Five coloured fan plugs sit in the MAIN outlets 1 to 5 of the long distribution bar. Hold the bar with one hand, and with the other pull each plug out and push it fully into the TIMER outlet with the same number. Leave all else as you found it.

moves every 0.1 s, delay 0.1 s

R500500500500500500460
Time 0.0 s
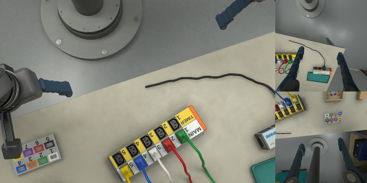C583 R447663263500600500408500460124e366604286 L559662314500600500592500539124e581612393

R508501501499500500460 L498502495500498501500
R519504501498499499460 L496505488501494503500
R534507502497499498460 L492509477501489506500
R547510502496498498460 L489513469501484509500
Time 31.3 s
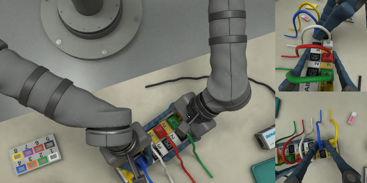C583 R503700228525591466419500441021e417629294 L512709241446569453444512582077e536642352

R500478499
R500476499
R499479502
R495491508 L501515503
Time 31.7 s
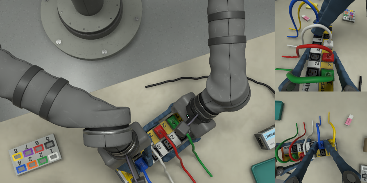C583 R503693228525590465419500441021e415625292 L512709241446570453443512582076e535642351

R491497513
R488502517
R488505517
R491507513
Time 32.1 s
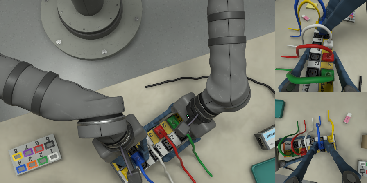C583 R499693233525590465419500441021e407626290 L512709241446570453443512582076e535642351

R494507509
R496507505
R498505503
hold
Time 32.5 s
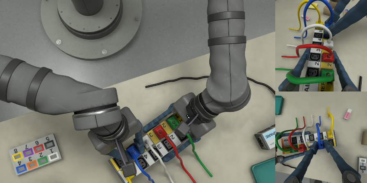C583 R497694236525591466419500441021e404627290 L512709241446570453443512582076e535642351

hold
hold
R501502499
R501503498
R501505498
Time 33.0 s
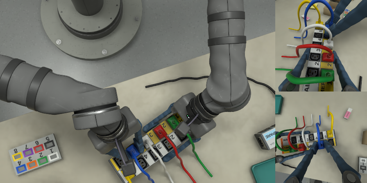C583 R497695236525591466419500441021e405628290 L512709241446570453443512582076e535642351

R500507498
R500510499
R500512500
R500515500
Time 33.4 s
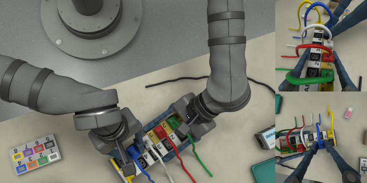C583 R497698236525591466419500441021e405629291 L512709241446570453443511582076e534642351

R500515500
R499518500
R499519501
R499519501
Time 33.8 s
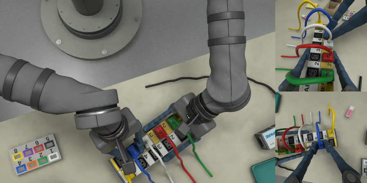C583 R498700236526590465419500441021e405630291 L512709241446570453443511582076e534641351

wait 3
R499508500 L501516503
R499502499501501501510 L501517503
R500500499501501501507
hold
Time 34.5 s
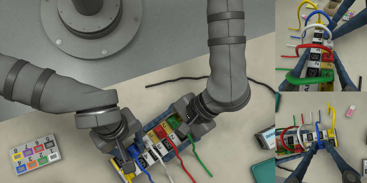C583 R498701236525590465419500441021e405631291 L512709241446570453443511582077e534641351

hold
L501517504
hold
R499499500
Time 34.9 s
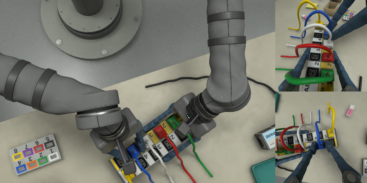C583 R498700236525591465419500442028e406630291 L512709241446570453443511582077e534642351

R497493504500499500500
R493486509
R488483514e477490492
R482485515
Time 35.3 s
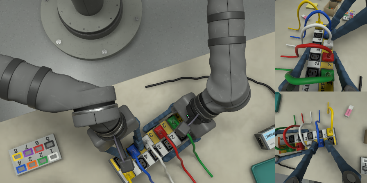C583 R496697238525590465419500441028e401629290 L512709241446570453443511582077e534642351

R474491504
R470495490
R478501480
R491505476
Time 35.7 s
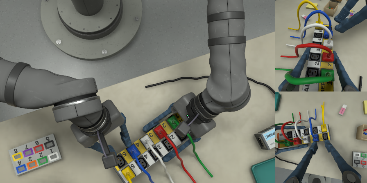C583 R487694237525590465419500441028e392627288 L512709241446570453443511582077e534642351

R505510475 L501517503
R514513474
R517514474
R518512475500500500500
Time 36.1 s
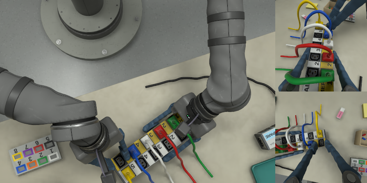C583 R490698229525591466419500441028e400628290 L512710241446570453443511582077e534642351

R515509479
R512506484
R508503489
R505501493
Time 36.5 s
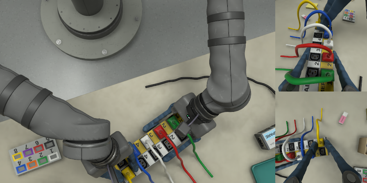C583 R494700223525591467419500441028e410628292 L512710241446570453443511582077e534642351

hold
hold
hold
R500501499500500500472
hold
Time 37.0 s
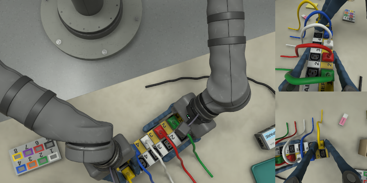C583 R495700222525591466420500441028e411628292 L512710241446570453443511582077e534642351

hold
hold
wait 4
R500495499 L501518503
R500490499 L501520503
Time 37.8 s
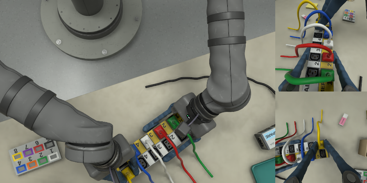C583 R495700222525591466420500441021e411628292 L512710241446570453443511582077e534642351

R500484499
R501478499 L502520504
R501476499
R500477501
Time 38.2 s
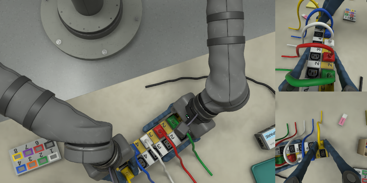C583 R494697222525591466419500441021e410627291 L513710241447570452442512581077e535642351

R495477507 L500518505
R491482512 L500518505
R488489516e473498493
R486503518e477503496 L501518505498501498490
